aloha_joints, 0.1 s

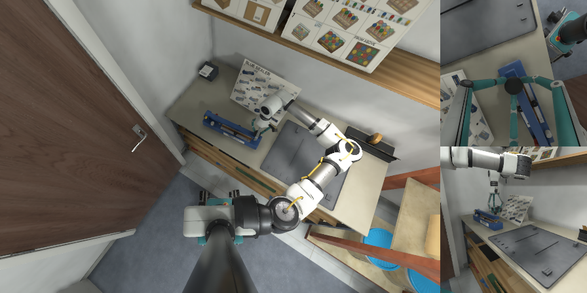R joints 80 58 -81 102 -96 91 127, 489 -250 157, 0 -1 -100, -11 99 0, 37, tips 0 -24 198, 21 12 199, -22 13 199. Torso joints 400. Base. Camera 46 -11 1099, 36 0 -93, -3 -100 0
[1.388, 1.013, -1.406, 1.779, -1.681, 1.596, 2.218, 0.21, 0.000, -0.024, 0.198, 0.021, 0.012, 0.199, -0.022, 0.013, 0.199, 0.400, 0.000, 0.000, 0.000]

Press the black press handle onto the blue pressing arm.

[1.374, 1.013, -1.410, 1.777, -1.692, 1.581, 2.217, 0.12, 0.000, 0.000, 0.190, -0.011, -0.007, 0.185, 0.010, -0.006, 0.185, 0.400, 0.000, 0.000, 0.000]
